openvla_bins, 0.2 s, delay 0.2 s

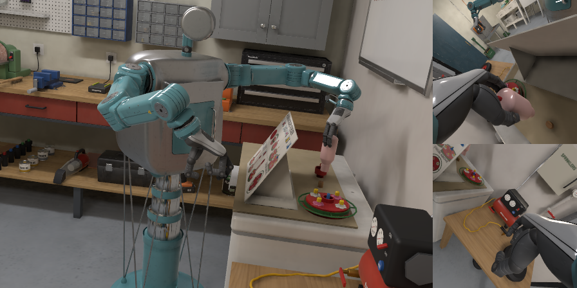R -22 91 1128, -10 95 29, 99 6 14, 26, tips 16 18 107, 16 75 108, 6 44 74. L 440 -8 1761, -10 95 29, 51 -20 84, 48, tips 15 -11 125, 24 -74 125, 6 -74 125. Base. Camera 682, 10 -95 -29

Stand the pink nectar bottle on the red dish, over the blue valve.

128 128 128 128 128 128 69 128 128 128 128 128 128 128 128 128 128 128 128 128 128 128 88 128 128 128 128 128 128 128 128 128 150 104 121
